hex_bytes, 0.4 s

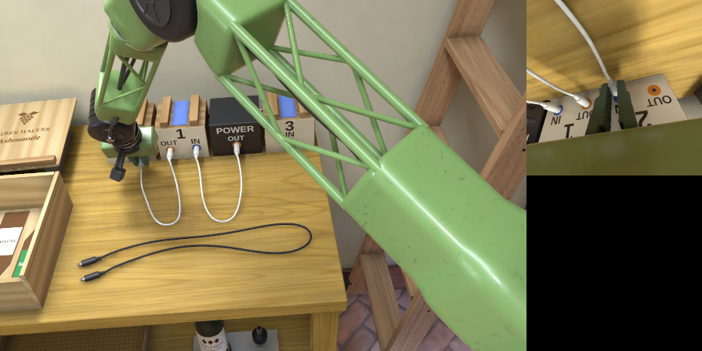R -326 820 954, -2 89 45, -100 0 -4, 11. Base. Camera 1697, -4 68 74, 100 5 0

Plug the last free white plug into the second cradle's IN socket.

7C37FE81C800800800FEC800800800
